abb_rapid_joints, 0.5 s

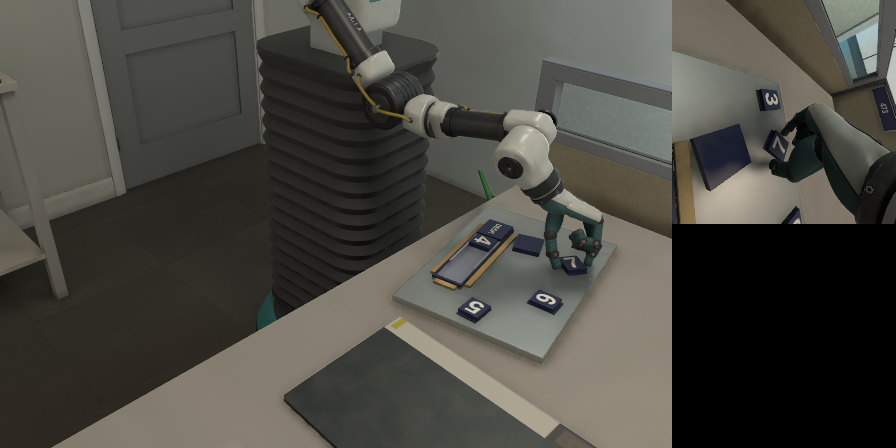R joints 40 -4 62 17 -62 -61, 660 -151 779, 27 -19 -94, 60 80 1, 27, tips 15 17 124, 15 75 126, 7 44 74, -10 40 66, -22 39 59. Torso joints 327. Base. Camera 1008 -1117 1419, -59 62 -52, 72 69 0
MoveAbsJ [40.0,-3.9,61.9,17.2,-62.4,-60.9], vmax, fine, tool0;
g_MoveTo 27.5;
Set_thumb [15.1,16.9,124.0];
Set_index [15.4,75.1,125.6];
Set_middle [6.5,43.6,74.4];
Set_ring [-10.1,40.4,65.6];
Set_little [-21.7,39.3,59.4];
Set_torso [326.7];
Set_base [0.0,0.0,0.0];

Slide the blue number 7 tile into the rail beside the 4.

MoveAbsJ [39.9,-3.8,61.7,17.6,-62.0,-61.1], vmax, fine, tool0;
g_MoveTo 19.9;
Set_thumb [15.2,18.5,124.2];
Set_index [15.4,63.2,125.3];
Set_middle [6.5,43.4,73.6];
Set_ring [-10.0,40.4,65.5];
Set_little [-21.5,39.4,59.4];
Set_base [0.0,-0.1,0.0];
